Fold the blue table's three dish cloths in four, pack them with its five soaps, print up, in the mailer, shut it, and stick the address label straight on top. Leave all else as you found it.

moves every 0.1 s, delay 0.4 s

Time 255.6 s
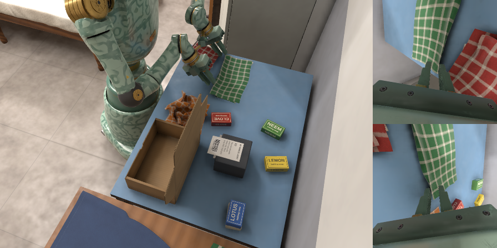C555 R524752477560577478572436473018e449717430 L540753520560577478428564526018e509707604

R484488486503500509500 L502492494497488510500
R484488486503500509500 L501493494497488510500
R484488486503500508500 L502493494497487510500
R485488486503500508500 L502492493496487510500
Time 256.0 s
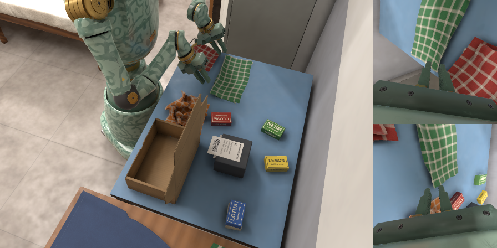C555 R518747473554582481577443472018e445716427 L539750519554583483418556513018e509709600

R485487486503500508500 L502492493496488510500
R485488487503501508500 L502493493497488509500
R485489487502501508500 L502494493498487509500
R486491487502500508500 L503497492498487508500
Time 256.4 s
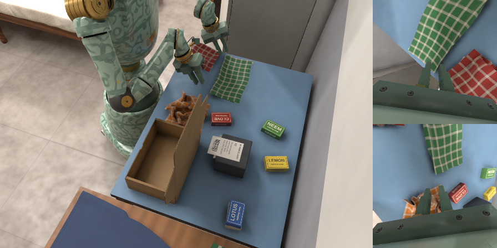C555 R511742467543589485584455470018e442715423 L540747516543589488410543495018e509712594

R487494487502500507500 L504500490498486507500
R488496488502500506500 L504503489499485506500
R489497489502500505500 L504505489499485505500
R490497489502500505500 L505505489499485505500
